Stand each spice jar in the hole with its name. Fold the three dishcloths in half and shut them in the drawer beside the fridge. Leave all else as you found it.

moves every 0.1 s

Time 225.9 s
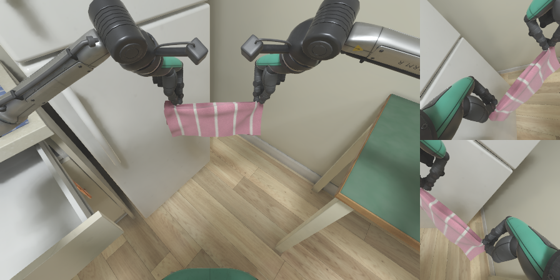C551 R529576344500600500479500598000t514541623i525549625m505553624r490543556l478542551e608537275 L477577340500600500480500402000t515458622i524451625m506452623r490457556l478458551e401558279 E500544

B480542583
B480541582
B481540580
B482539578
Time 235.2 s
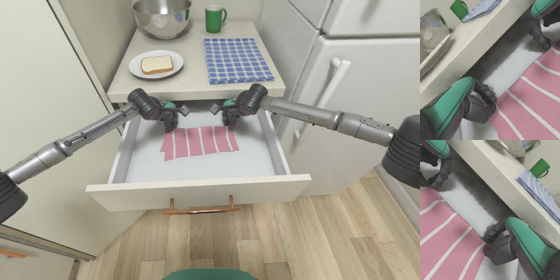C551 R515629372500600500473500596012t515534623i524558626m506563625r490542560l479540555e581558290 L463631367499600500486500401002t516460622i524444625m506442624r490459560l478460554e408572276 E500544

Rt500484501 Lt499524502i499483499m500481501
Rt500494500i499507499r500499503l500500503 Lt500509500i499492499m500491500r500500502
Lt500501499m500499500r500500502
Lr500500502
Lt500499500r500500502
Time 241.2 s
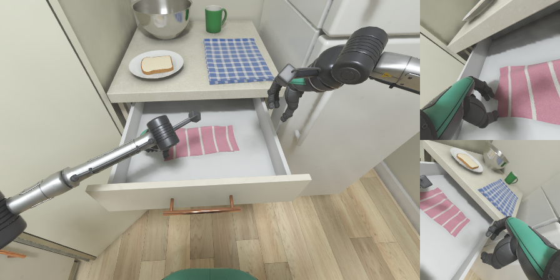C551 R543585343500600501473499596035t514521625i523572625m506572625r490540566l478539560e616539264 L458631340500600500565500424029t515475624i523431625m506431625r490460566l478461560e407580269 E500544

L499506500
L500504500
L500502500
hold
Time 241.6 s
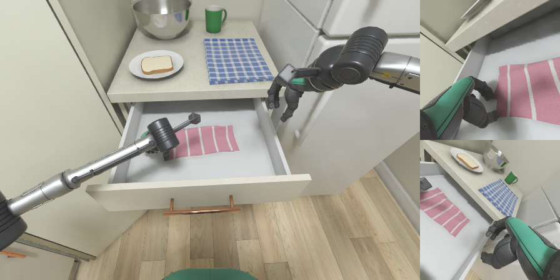C551 R543585343500600501473499596035t514521625i523572625m506572625r490540566l478539560e616539264 L458632340500600500565500424029t515475624i523431625m506431625r490460566l478461560e407580268 E500544

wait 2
L500500499
L500502499
L500503500
L500503500
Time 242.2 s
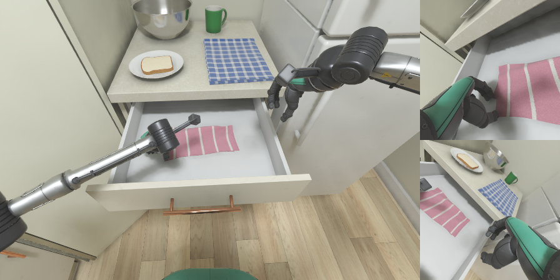C551 R543585343500600501473499596035t514521625i523572625m506572625r490540566l478539560e616539264 L458633340500600500565500424029t514475624i523431625m506431625r490460566l478461560e407580268 E500544

L500503500
Lt501500500
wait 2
Lt501493500i500505500m500505500
Lt501488500i500511500m500511500
Lt501488500i500511500m500512500
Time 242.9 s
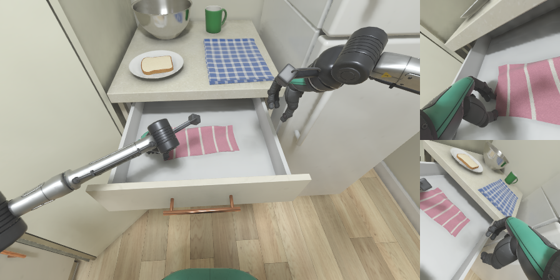C551 R543585343500600501473499596035t514521625i523572625m506572625r490540566l478539560e616539265 L458633340500600500565500424021t514472625i524436626m506436625r490460566l478461560e407580268 E500544

Lt501492498i500503499m500503499l501500499
Lt502485495i499507497m500506497r500500497l501500497
Lt502480493i498509497m500508496
Lr500500497
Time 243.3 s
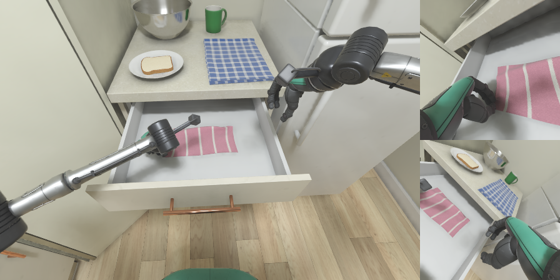C551 R543585343500600501473499596035t514521625i523572625m506572625r490540566l478539560e616539264 L458633340500600500565500424000t516455621i523445623m506445623r490460564l479461557e407581268 E500544

Lr500500497l501500498
L500502499i499506498r500500497l501500498
L500503499m499504499l501500498
L500500500500500500500t500507502i501497501m500496502r500500505l500500504
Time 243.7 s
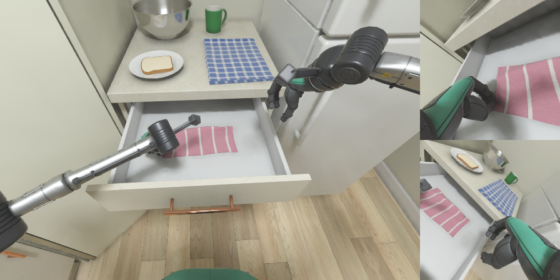C551 R543585343500600501473499596035t514521625i523572625m506572625r490540566l478539560e616539265 L458633340500600501565501424000t516454621i522446624m506447623r490460561l479461555e407581268 E500544

Lt500499500i500501500m500500501r500500504l499500503
Lt501492497i500504498m500503498r500499500l499499500
Lt501487495i499506498m500506497r500500497l500500497
Lr500500497l501499498
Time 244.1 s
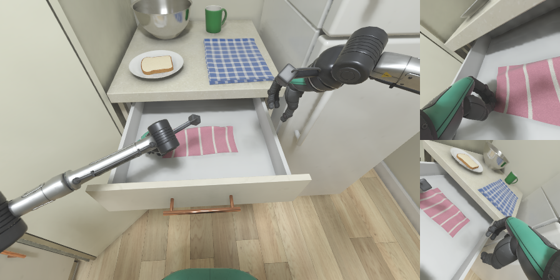C551 R543585343500600501473499596035t514521625i523572625m506572625r490540566l478539560e616539264 L458633340500600500565501424000t515454621i523446624m506447623r490460562l479460556e407581268 E500544

Lt501493497i499504499m500503499r500500497l501499498
L500499500t501495498i500503499l501499498
L500498500t499509503i501497501m500497502r500500502l500500502
L500497500m500497502
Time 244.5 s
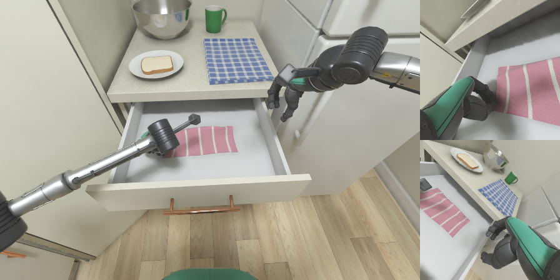C551 R543585343500600501473499596035t514521625i523572625m506572625r490540566l478539560e616539264 L458633340500600500565500424000t515457623i524445625m506446624r491460561l479460555e407580268 E500544

Li500498501l500501503
Lt500504501r500500502l500500502
Lt500503500i500499500m500498500r500500502l500500502
Lt500508500i500493500m500492500l500500502
Lt500512500i500488500m500487500r499500502
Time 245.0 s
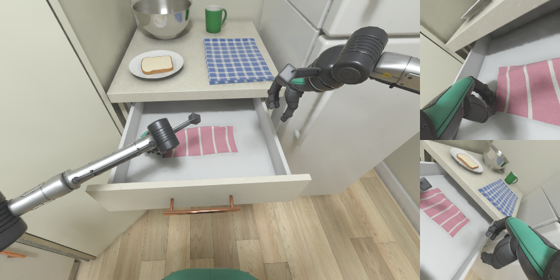C551 R543585343500600501473499596035t514521625i523572625m506572625r490540566l478539560e616539264 L458632340500600500565500424005t515463624i524443625m506443625r491460564l479460558e407580268 E500544

Ll500501501
Lm500494500
hold
hold
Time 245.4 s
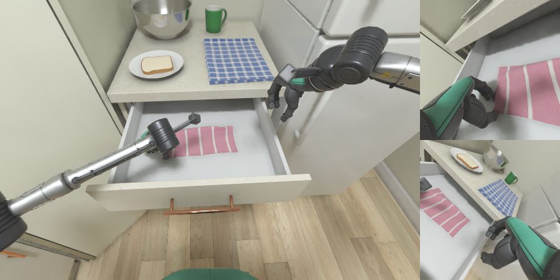C551 R543585343500600501473499596035t514521625i523572625m506572625r490540566l478539560e616539264 L458632340500600500565500424029t515475624i524431625m506431625r490460566l478461560e407580268 E500544

hold
hold
L500491500t500504500i500497500m500497500
L500482499
L500473499
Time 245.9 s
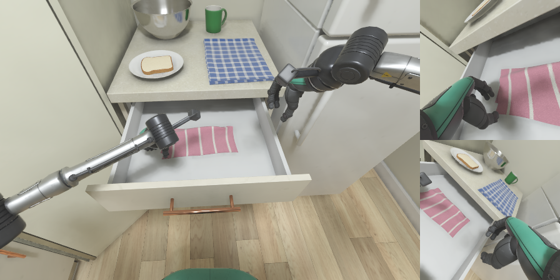C551 R543585343500600501473499596035t514521625i523572625m506572625r490540566l478539560e616539264 L458627340500600501565501424034t515478624i524429625m506429625r490460566l478461560e406580268 E500544

L499468499500501500500
L498467499500506500500
L497470498499510500500
L497473497500514500500e483485499
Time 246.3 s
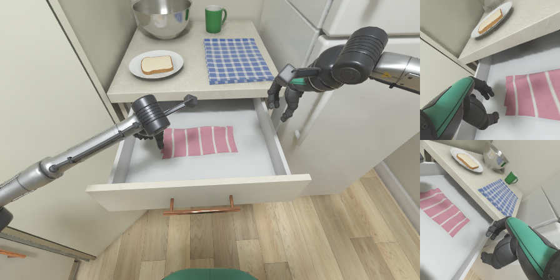C551 R543585343500600501473499596035t514521625i523572625m506572625r490540566l478539560e616539264 L457614339500600500557500418035t514479624i524428625m506428625r490460566l478461560e403576269 E500544

L496476496500516500500
L495479496500517501500
L495478497500518500500
L495478496499518500500
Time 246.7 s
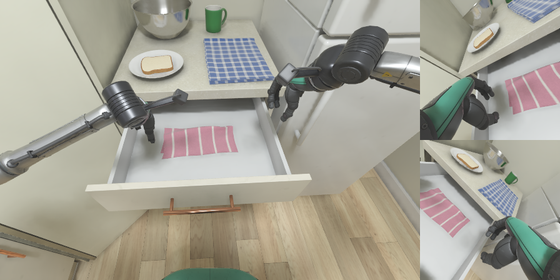C551 R543585343500600501473499596035t514521625i523572625m506572625r490540566l478539560e616539264 L455604338500600501533501406035t514479624i524428625m506428625r490460566l478461560e394569266 E500544

L495478496499517500500
L495479496500517500500
L495479496500517500500
L495478496500517500500
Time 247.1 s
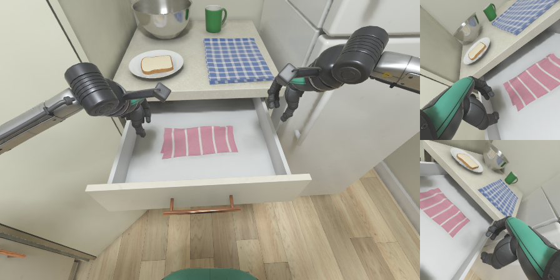C551 R543585343500600501473499596035t514521625i523572625m506572625r490540566l478539560e617539264 L453594336499600500507500400035t514479624i524428625m506428625r490460566l478461560e387563262 E500544

L495478497500517500500
L496480497500516499500
L496482497500514499500
L497486498500511500500
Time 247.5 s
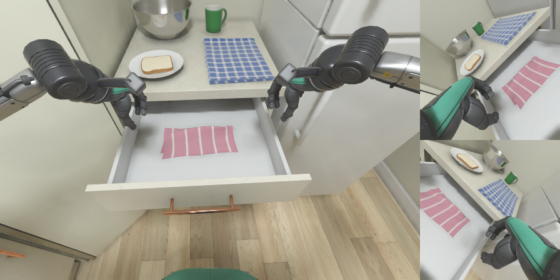C551 R543585343500600501473499596035t514521625i523572625m506572625r490540566l478539560e617539264 L451586335500600501484501401035t514479624i524428625m506428625r490460566l478461560e382557259 E500544

L498490499500508500500
L499495499
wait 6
L500500500
hold
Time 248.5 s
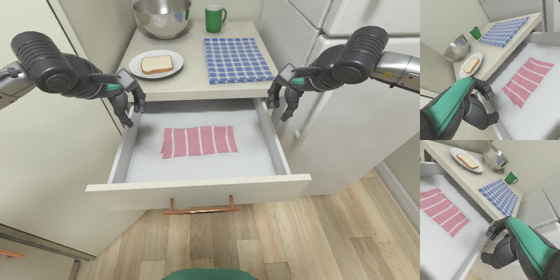C551 R543585343500600501473499596035t514521625i523572625m506572625r490540566l478539560e616539264 L451585335500600500480501402035t514479624i524428625m506428625r490460566l478461560e381555258 E500544

hold
B500499499
L500500500 B500496495
L501500500 B499491489
B498486483
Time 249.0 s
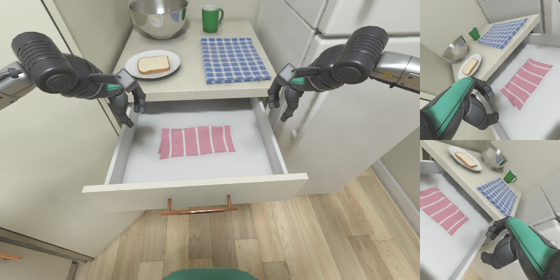C551 R543584343500600501473499596035t514521625i523572625m506572625r490540566l478539560e617539264 L451585335500600500480501402035t514479624i524428625m506428625r490460566l478461560e382556258 E500544

B498482478
B498477473
B497472467
B496468462
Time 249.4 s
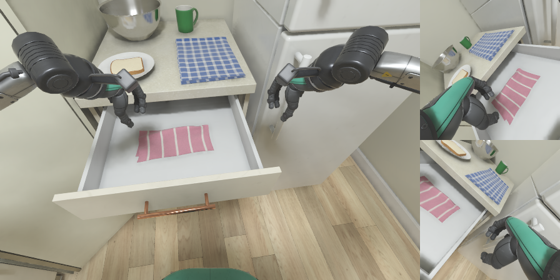C551 R543585343500600501473499596035t514521625i523572625m506572625r490540566l478539560e617539264 L451585335500600500480500402035t514479624i524428625m506428625r490460566l478461560e382556258 E500544

B496465457
B495461452
B495457447
B494454444
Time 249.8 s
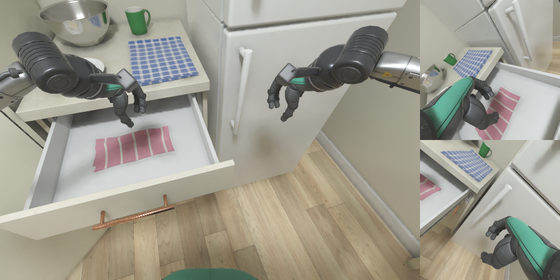C551 R543585343500600501473499596035t514521625i523572625m506572625r490540566l478539560e617539264 L451585335500600500480500402035t514479624i524428625m506428625r490460566l478461560e382556258 E500544

B493451440
B493448437
B493445434
B492443431
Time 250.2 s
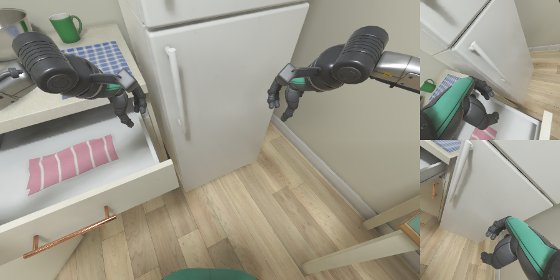C551 R543585343500600501473499596035t514521625i523572625m506572625r490540566l478539560e617539264 L451585335500600500480500402035t514479624i524428625m506428625r490460566l478461560e382556258 E500544

B491442429
B491441427
L500499498500500500500 B491439426
B491438425
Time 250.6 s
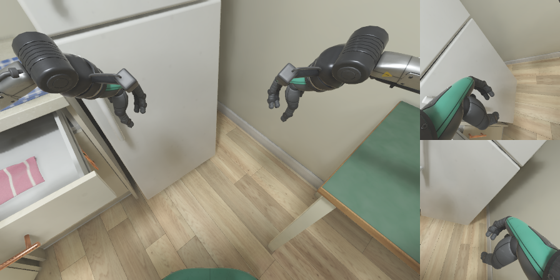C551 R543585343500600501473499596035t514521625i523572625m506572625r490540566l478539560e617539264 L451585335500600500480500402035t514479624i524428625m506428625r490460566l478461560e382556258 E500544

B491438425
B491439425
B491439425
B491440426
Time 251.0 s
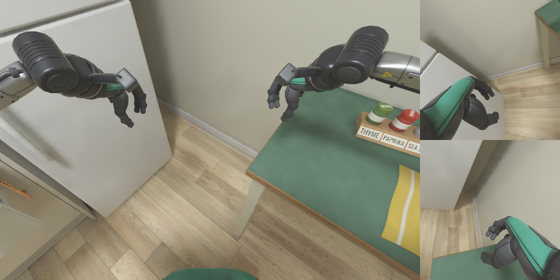C551 R543585343500600500473499596035t514521625i523572625m506572625r490540566l478539560e616539264 L451585335500600500480500402035t514479624i524428625m506428625r490460566l478461560e381556258 E500544

B491441428
B492442430
B492444432
B492446434
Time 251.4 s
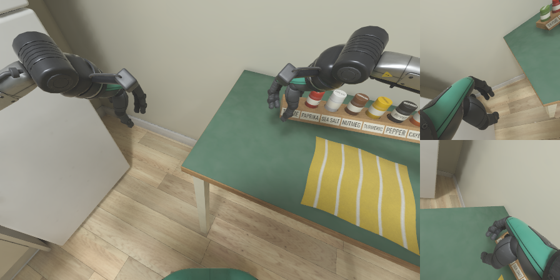C551 R543585343500600501473499596035t514521625i523572625m506572625r490540566l478539560e616539264 L451585335500600500480500402035t514479624i524428625m506428625r490460566l478461560e381556258 E500544

B493448437
B494452441
B494455445
B495458449
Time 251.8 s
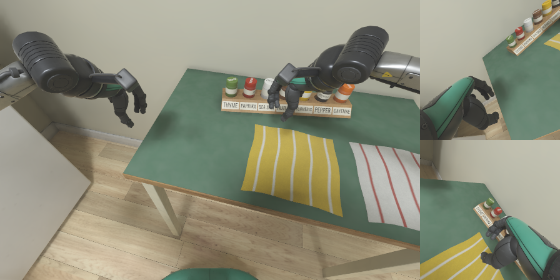C551 R543585343500600501473499596035t514521625i523572625m506572625r490540566l478539560e616539264 L451585335500600500480500402035t514479624i524428625m506428625r490460566l478461560e381556258 E500544

B495461454
B496466458
B497470463
B497474468
